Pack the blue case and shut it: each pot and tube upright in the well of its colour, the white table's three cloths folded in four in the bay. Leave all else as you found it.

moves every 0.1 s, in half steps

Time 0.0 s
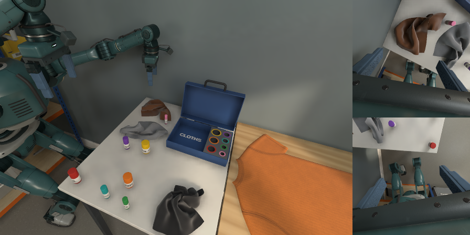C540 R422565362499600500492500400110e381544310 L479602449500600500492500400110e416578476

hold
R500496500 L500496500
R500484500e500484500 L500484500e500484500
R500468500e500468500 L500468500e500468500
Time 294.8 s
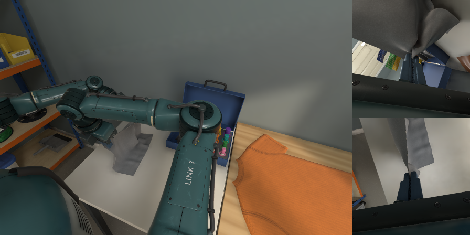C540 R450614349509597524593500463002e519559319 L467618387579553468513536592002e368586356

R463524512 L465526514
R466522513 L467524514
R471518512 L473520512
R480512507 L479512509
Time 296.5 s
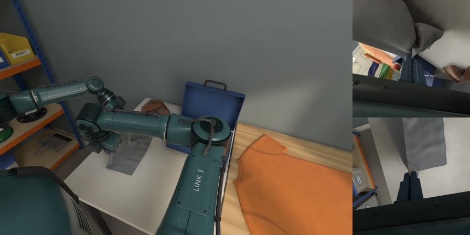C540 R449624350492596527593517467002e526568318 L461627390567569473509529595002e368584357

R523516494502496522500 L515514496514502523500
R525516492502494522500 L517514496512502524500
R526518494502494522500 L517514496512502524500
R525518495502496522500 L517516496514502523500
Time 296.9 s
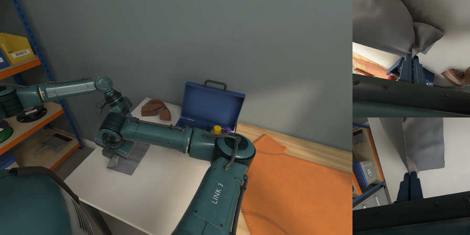C540 R455628349474592529590534472002e539574311 L465630389552583480506520598002e374579359

R522520495504496520500 L515518496514502523500
R522520495505496522500e552524459 L516518494514502523500
R520522493504496523500e548526458 L516518494514502523500
R519522495502494522500e541532458 L516520497512502524500
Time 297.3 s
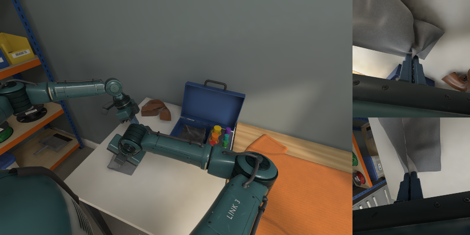C540 R459632348458586530584549476002e550581303 L469634388537592488505511599002e381576361

R517526496504494520500 L515522496511502522500
R517526496504496520500 L516524494511502519500
R516526494503496519500 L515524496510502518500
R513524497502496514500 L512522498508500516500
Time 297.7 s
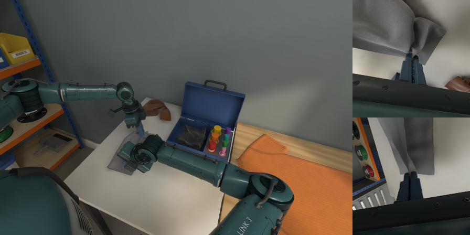C540 R463638347446578530577561480002e557588294 L472640387523597494506505600002e390574362

R509518498501498510500 L507516499507500512500
R506510498501498507500 L504508499506502508500
R502504499 L502502499
L502502499
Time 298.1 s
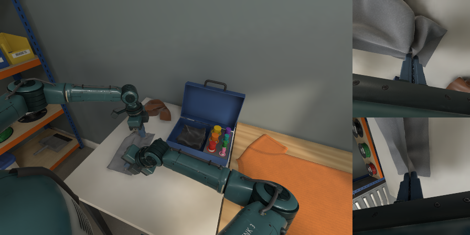C540 R464639346442576530574564481002e559590291 L473641387518598497506501600002e394574362

hold
hold
R503502500500500503500 L502502499500498500500
L502504499500498503500
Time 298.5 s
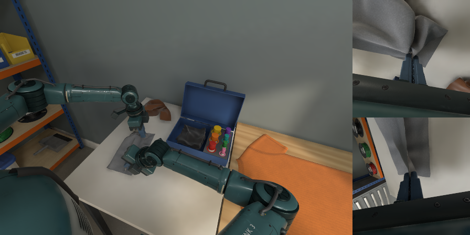C540 R464640346442575530574565481002e559590290 L473642387518598497506502600002e394574362

R503506500499500506500 L504508499501498507500
R504508499501500510500 L504510499502496509500
R506510498500500513500 L506512498503496510500e528492500
R506512498499498511500 L507514499503496510500
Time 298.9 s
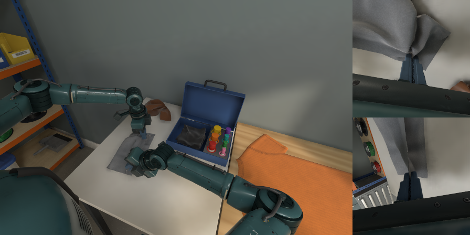C540 R465642346437571530569570481002e560592288 L474644386511599499503501600002e399574362

R504512499498498507500 L506514501
R503510500 L503516500
R503506500 L500512500
R503504500 L500506500
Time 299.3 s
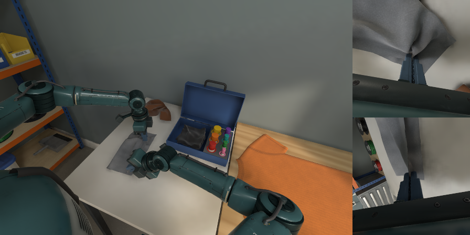C540 R466643346435570529568571481002e561594286 L474647386509600499502500600002e401575362

L500502500
hold
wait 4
L500502500
hold
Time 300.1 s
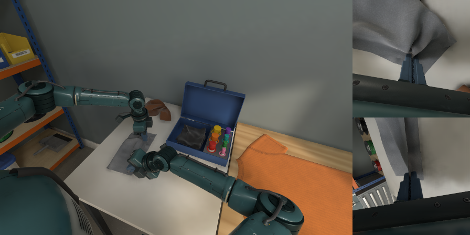C540 R466644346435570529568571481002e561594286 L474647386509600499503500600002e401575362

L500504500
hold
hold
L500502500
